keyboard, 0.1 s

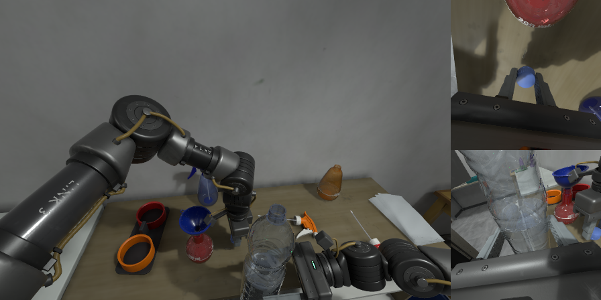R 88 476 200, -98 20 -3, -3 1 100, 77. L 33 585 364, 0 100 0, -19 0 98, 32. Camera 628, 0 56 83, 100 0 0

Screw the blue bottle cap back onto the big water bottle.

R> x6 L> d1 r20 w6 q10 x31
